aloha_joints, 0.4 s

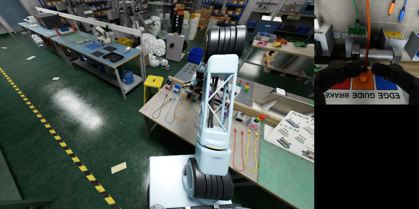R joints 6 39 -13 97 12 28 -80, 806 -221 189, 26 -12 -96, 56 82 6, 14, tips 0 -20 158, 30 124 157, 0 18 160, -30 122 160. Torso joints 543. Base. Camera 18 199 901, 65 -3 -76, -5 -100 0
[0.111, 0.688, -0.225, 1.694, 0.211, 0.489, -1.401, 0.09, 0.000, -0.020, 0.158, 0.030, 0.124, 0.157, 0.000, 0.018, 0.160, -0.030, 0.122, 0.160, 0.543, 0.000, 0.000, 0.000]

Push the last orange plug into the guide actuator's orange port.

[0.056, 0.607, -0.218, 1.821, 0.188, 0.470, -1.380, 0.09, 0.000, -0.020, 0.158, 0.030, 0.124, 0.157, 0.000, 0.018, 0.160, -0.030, 0.125, 0.157, 0.543, 0.000, 0.000, 0.001]
